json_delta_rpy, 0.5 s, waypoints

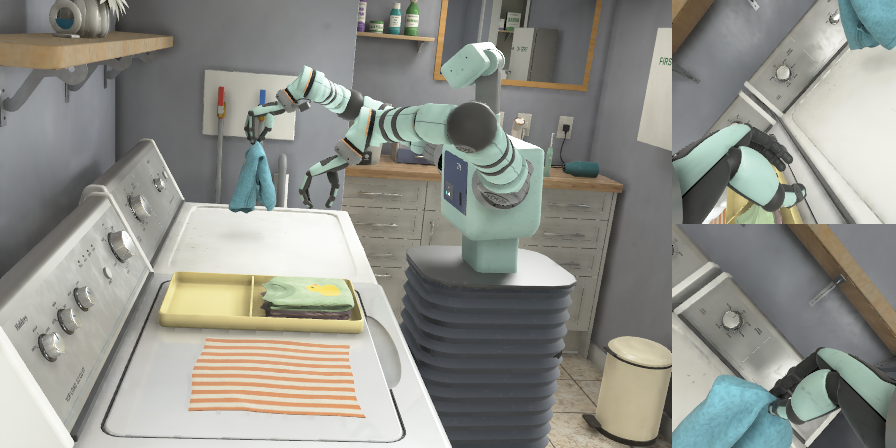R 594 -143 246, 20 -1 -98, 98 -5 20, 0, tips 10 30 105, 18 41 105, 5 44 106. L 461 182 166, 0 0 -100, -100 5 0, 26, tips 13 -20 104, 18 -58 105, 3 -59 105. Base. Camera 676 1701 529, -16 -95 -26, -99 15 8

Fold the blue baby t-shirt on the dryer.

{"right": {"position": {"x": 54.7, "y": 35.5, "z": -17.1}, "rotation": {"roll": -0.1, "pitch": -3.3, "yaw": 0.0}, "thumb": {"thumb_x": 5.5, "thumb_y": 23.0, "thumb_z": -9.3}, "index": {"index_x": -2.3, "index_y": -13.1, "index_z": -6.5}, "middle": {"middle_x": -0.8, "middle_y": -8.6, "middle_z": -5.1}}, "left": {"position": {"x": -0.2, "y": 0.1, "z": 0.1}, "thumb": {"thumb_x": 0.1, "thumb_y": 0.4, "thumb_z": 0.6}, "index": {"index_x": 0.0, "index_y": -0.4, "index_z": 0.0}, "middle": {"middle_x": 0.0, "middle_y": -0.4, "middle_z": 0.0}}, "base": {"forward": 0.0, "left": -0.2, "turn_left": 0.0}}
